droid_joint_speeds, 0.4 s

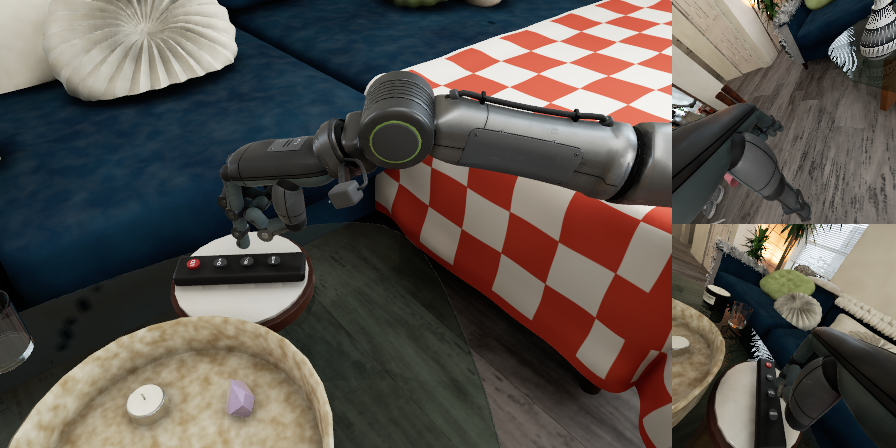R joints 17 33 84 26 -44 15, 736 -492 88, 34 4 -94, 93 -16 33, 0, tips 26 52 96, 21 57 148, 7 52 88, -12 48 79, -26 46 71. L joints 12 50 120 42 -86 26, 567 451 217, 0 0 -100, -100 0 0, 114, tips 18 13 147, 25 -124 148, 5 -125 149, -15 -125 145, -33 -123 122. Torso joints 432. Camera 529 -50 486, 16 -76 -63, -98 -17 -5

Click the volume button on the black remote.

[-0.05, 0.26, 0.61, 0.04, -0.50, 0.35, 1.00, 0.000, 0.000, 0.000, 0.000, 0.000, 0.000, 0.000, 0.000, 0.000, 0.000, 0.000, 0.000, 0.000, 0.000, 0.000, 0.00, 0.00, 0.00, 0.00, 0.00, 0.00, 0.00, 0.000, 0.000, 0.000, 0.000, 0.000, 0.000, 0.000, 0.000, 0.000, 0.000, 0.000, 0.000, 0.000, 0.000, 0.000, 0.000]
